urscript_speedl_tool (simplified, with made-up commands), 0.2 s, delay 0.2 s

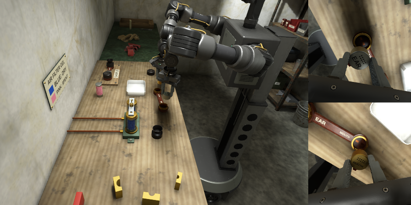R 83 596 1080, 0 100 0, -81 0 59, 36. L 113 596 913, -1 100 0, -88 0 48, 42. Base. Camera 707, 4 59 81, 100 -7 0

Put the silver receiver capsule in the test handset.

right: speedl(in_tool([0.038, 0.009, 0.098, 0.02, 0.06, 0.05]), a=5)
right: rq_move(196)
left: speedl(in_tool([0.047, 0.010, 0.101, -0.06, 0.01, 0.00]), a=5)
left: rq_move(181)
set_base([0.000, 0.000, 0.00])
